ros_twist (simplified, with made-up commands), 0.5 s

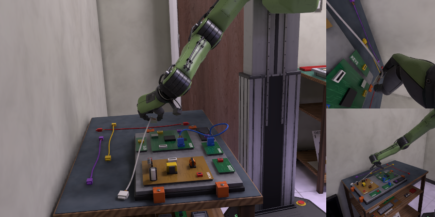R 205 -636 904, -66 25 -71, -33 -94 -2, 12, tips 16 25 125, 16 59 125, 7 45 63, -10 44 56. Base. Camera 1372 -864 1271, -94 22 -27, 24 97 -5

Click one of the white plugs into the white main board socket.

twist: {linear: {x: 0.000, y: -0.001, z: -0.044}, angular: {x: 0.00, y: 0.00, z: 0.00}}
gripper: {position: 0.000}
thumb: {thumb_x: 0.000, thumb_y: 0.000, thumb_z: 0.000}
index: {index_x: 0.000, index_y: 0.000, index_z: 0.000}
middle: {middle_x: 0.000, middle_y: 0.000, middle_z: 0.000}
ring: {ring_x: 0.000, ring_y: 0.000, ring_z: 0.000}
cmd_vel: {linear: {x: 0.000, y: 0.000}, angular: {z: 0.000}}
